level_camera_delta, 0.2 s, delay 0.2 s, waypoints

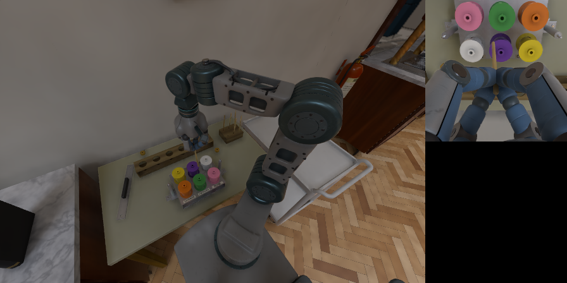R -70 468 385, 0 100 1, -96 0 29, 0, tips 0 -9 156, 8 0 157, 0 9 158, -10 0 157. Base. Camera 751, 0 76 65, 100 0 0

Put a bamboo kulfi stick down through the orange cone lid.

R453506423498500500500t500521485i467500474m500466473r532500475 B500500500
